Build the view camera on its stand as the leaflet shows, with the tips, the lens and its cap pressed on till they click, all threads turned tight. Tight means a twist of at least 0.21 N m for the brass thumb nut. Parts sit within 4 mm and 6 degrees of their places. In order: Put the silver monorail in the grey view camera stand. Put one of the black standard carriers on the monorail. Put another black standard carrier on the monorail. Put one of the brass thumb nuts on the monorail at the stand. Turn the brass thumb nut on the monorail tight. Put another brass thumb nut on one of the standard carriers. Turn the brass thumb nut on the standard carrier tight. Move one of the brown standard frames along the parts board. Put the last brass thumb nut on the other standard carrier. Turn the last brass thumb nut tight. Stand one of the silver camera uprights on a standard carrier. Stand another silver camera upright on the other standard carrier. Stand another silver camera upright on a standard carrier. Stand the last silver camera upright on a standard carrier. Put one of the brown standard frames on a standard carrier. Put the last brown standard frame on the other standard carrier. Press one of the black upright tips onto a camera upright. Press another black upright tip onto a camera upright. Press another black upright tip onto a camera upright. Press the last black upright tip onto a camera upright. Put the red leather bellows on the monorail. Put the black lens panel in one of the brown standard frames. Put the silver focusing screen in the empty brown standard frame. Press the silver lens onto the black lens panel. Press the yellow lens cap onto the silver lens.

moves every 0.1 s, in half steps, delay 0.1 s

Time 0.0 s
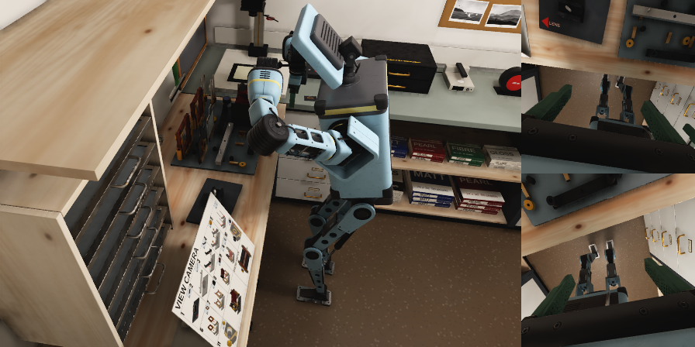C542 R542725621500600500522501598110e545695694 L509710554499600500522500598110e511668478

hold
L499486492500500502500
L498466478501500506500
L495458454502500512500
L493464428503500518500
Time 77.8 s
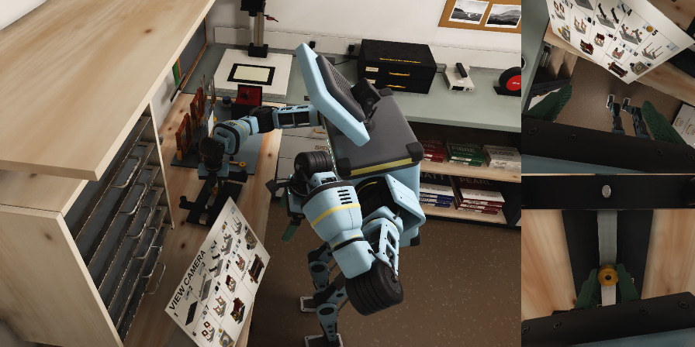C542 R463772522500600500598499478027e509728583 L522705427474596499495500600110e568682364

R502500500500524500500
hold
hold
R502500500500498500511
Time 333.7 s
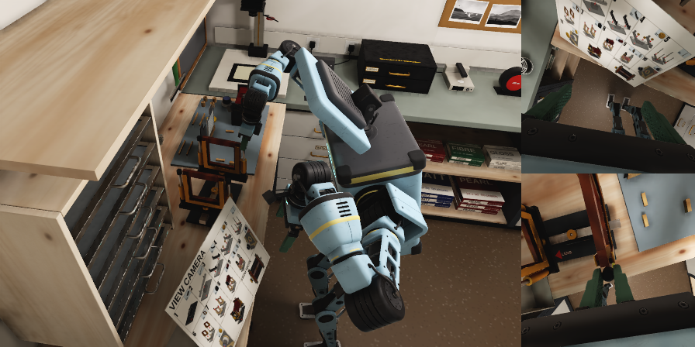C542 R490730541482598503524501597018e530671609 L520706418474597499495500600110e566682355

hold
hold
hold
R502504500500500500518
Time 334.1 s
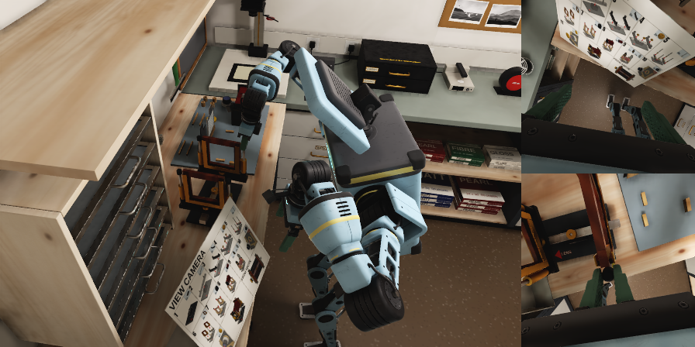C542 R490730541482598503524501597018e530671609 L520705418474596499495500600110e566682355

hold
hold
hold
R498498500
R498482500
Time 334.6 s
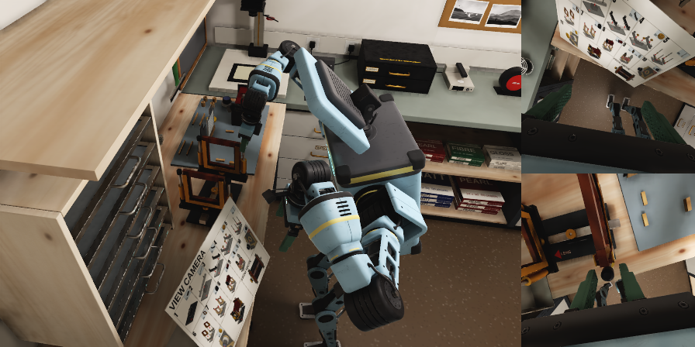C542 R490730541482598503524501597036e530671609 L520705418474596499495500600110e566682355

R500464502e508482495
R502448504500502500500e514474495
R501442514500506498500
R498458548498518498500
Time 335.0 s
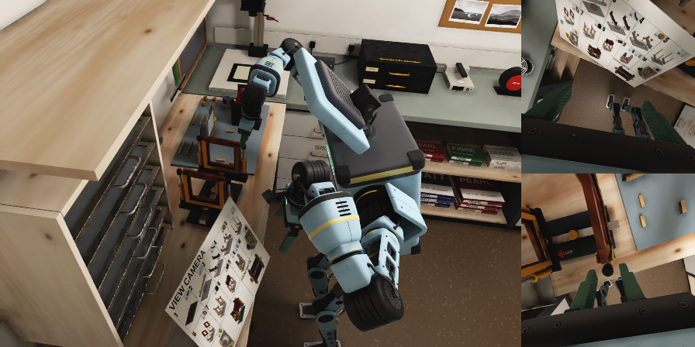C542 R490723541482598503524501597036e532667609 L520705418474596499495500600110e566682355

R498480582494528498500
R500492596492534497500
R500494598494536498500e552530554
R500496596496534498500e551528546
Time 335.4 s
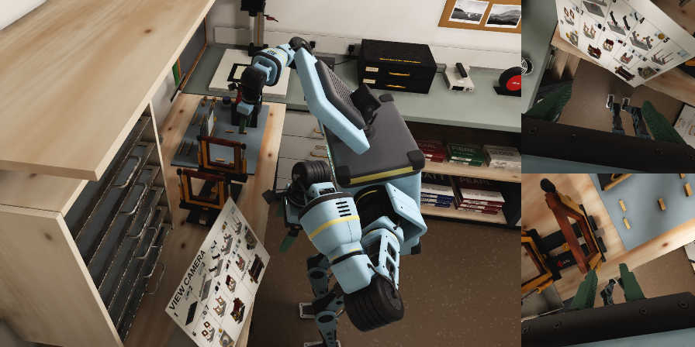C542 R490717559485599502545505589036e544672621 L520705418474596499495500600110e566682355

R498498598496534496500e549534544
R498500604494534496500e547538540
R500500606496532498500
R500500604496530498500
